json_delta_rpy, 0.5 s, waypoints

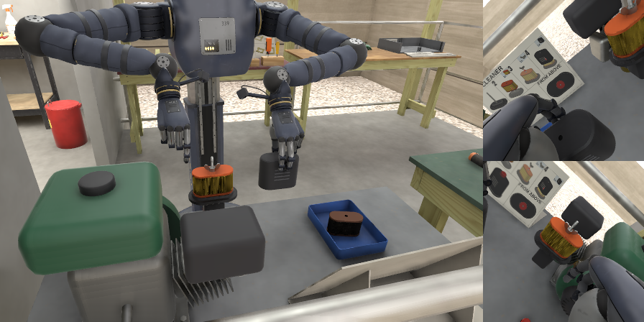R 456 -205 254, 0 1 -100, 100 -2 0, 47, tips 15 4 124, 15 89 125, 7 43 75, -10 40 66, -21 39 60. L 534 44 220, 0 1 -100, -99 12 0, 53, tips 15 -12 124, 24 -80 126, 6 -80 125, -10 -43 56, -22 -42 51. Base. Camera 1202 -332 633, -82 32 -48, 36 93 2

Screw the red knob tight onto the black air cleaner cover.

{"right": {"position": {"x": -0.1, "y": 0.0, "z": 0.1}, "rotation": {"roll": 0.0, "pitch": 0.2, "yaw": -0.7}, "grip": 1.00, "thumb": {"thumb_x": 0.0, "thumb_y": -16.7, "thumb_z": -1.9}, "index": {"index_x": 8.2, "index_y": 16.0, "index_z": -0.9}, "middle": {"middle_x": 0.2, "middle_y": 60.0, "middle_z": 51.1}, "ring": {"ring_x": -0.1, "ring_y": 0.2, "ring_z": -0.6}, "little": {"little_x": -0.6, "little_y": 0.1, "little_z": -0.7}}, "left": {"position": {"x": -0.1, "y": 0.0, "z": 0.5}, "rotation": {"roll": 0.0, "pitch": 0.0, "yaw": -0.5}, "grip": 0.39, "thumb": {"thumb_x": 1.9, "thumb_y": -25.4, "thumb_z": -4.9}, "index": {"index_x": -0.9, "index_y": 12.3, "index_z": -1.7}, "middle": {"middle_x": -0.5, "middle_y": 12.2, "middle_z": -3.0}, "ring": {"ring_x": -0.2, "ring_y": -0.2, "ring_z": -0.1}, "little": {"little_x": 1.0, "little_y": 0.9, "little_z": 0.7}}}
